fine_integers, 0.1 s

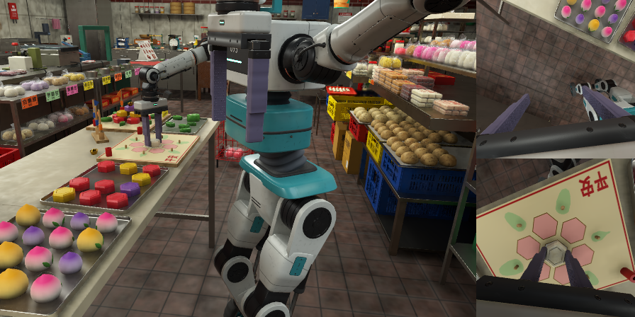R 282 -473 34, 0 1 -100, 88 48 0, 45. L 325 408 323, 0 0 -100, 0 -100 0, 128. Base. Camera 562 933 467, -40 -85 -34, -91 41 2
28212,-47328,3394,-16002,-26980,-64,4522,32535,40763,32303,-31412,-27,-22,12800,0,0,0

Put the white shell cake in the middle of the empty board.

28209,-47320,3395,-16121,-26914,-63,6223,32569,40721,32303,-31412,-27,-20,12800,1,-3,-4
